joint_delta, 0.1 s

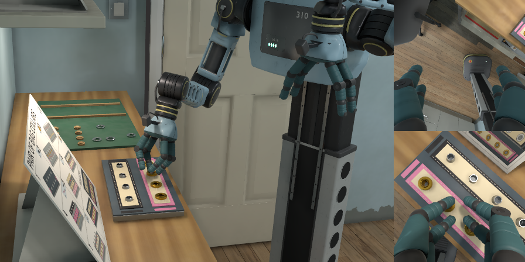R joints 6 16 -23 113 12 -87 106, 476 -144 927, 41 10 -91, 21 -98 -1, 12, tips 19 -14 131, 19 14 131, -19 14 131, -19 -14 131. L joints 126 65 -110 109 109 -98 133, 431 290 1209, 0 0 -100, 0 -100 0, 112, tips 19 66 131, 19 -66 131, -19 -66 131, -19 66 131. Torso joints 816. Base. Camera 1326 814 1494, -68 -65 -34, -70 71 5

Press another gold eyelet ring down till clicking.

R453526534545502499516501t500500500i500500500m500500500r500499501 L499500500499499500499500 B500500500
